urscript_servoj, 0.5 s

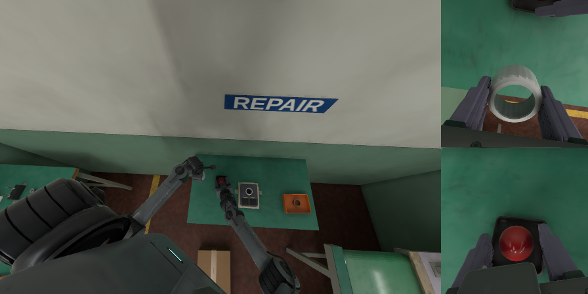R joints 20 2 -88 52 11 -15 38, 359 141 38, 46 55 -70, 77 -64 0, 60. L joints -20 2 4 99 -19 -79 138, 302 261 103, 0 0 -100, -84 -54 0, 58. Torso joints 694. Base. Camera 208 35 1004, 33 24 -91, 59 -80 0
servoj([0.3451, 0.0368, -1.5418, 0.9050, 0.1870, -0.2664, 0.6701]) # right
rq_move(93) # right
servoj([-0.3417, 0.0342, 0.0781, 1.7286, -0.3317, -1.3789, 2.4020]) # left
rq_move(97) # left
set_torso([0.694])
set_base([0.000, 0.000, 0.0000])

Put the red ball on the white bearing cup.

servoj([0.3469, 0.0181, -1.5390, 0.8715, 0.1832, -0.2538, 0.6720]) # right
rq_move(202) # right
servoj([-0.3417, 0.0332, 0.0796, 1.7287, -0.3328, -1.3791, 2.4012]) # left
rq_move(123) # left
set_base([0.000, 0.000, 0.0001])
